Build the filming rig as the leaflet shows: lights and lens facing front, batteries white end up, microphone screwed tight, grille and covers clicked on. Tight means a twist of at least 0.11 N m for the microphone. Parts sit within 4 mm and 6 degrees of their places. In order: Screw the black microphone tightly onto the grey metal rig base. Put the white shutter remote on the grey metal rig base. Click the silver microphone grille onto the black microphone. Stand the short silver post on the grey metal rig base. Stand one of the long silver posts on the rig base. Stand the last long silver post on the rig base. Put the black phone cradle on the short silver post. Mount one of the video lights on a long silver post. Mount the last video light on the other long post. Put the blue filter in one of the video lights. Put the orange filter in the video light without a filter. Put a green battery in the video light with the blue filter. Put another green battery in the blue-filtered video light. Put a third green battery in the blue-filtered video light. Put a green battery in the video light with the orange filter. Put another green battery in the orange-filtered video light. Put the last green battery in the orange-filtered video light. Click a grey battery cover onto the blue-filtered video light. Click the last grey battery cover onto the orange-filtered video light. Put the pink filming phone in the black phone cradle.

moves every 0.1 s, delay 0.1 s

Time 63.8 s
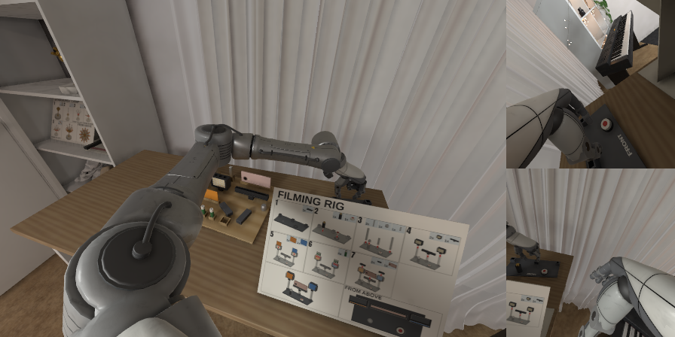C533 R634569306474595514556504583104t509490633i525612635m507613635r489613631e644559199 L586620389507599510401505516023t514477634i516422636m507453579r489456569e473562375 E546533

L444505506497502502500
L443506506497502503500
L443506506497502503500
L444507507497502503500
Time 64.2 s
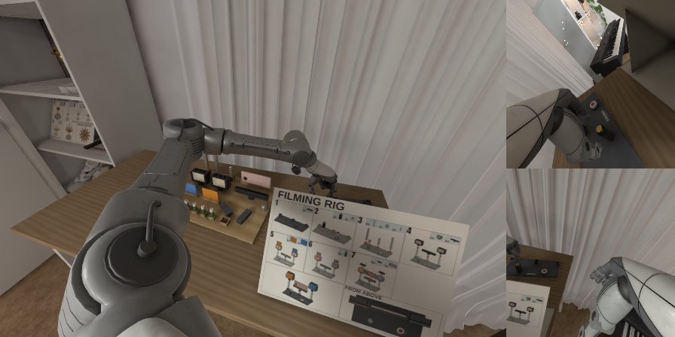C533 R635569306474595514556504583104t509490633i525612635m507613635r489613631e644559199 L560622393505600506402503519023t514477634i516422636m507453580r489457571e449556374 E546533

L443507507
L443507507497502502500
L443506506497502503500e470490489
L443506506497502503500e472489488
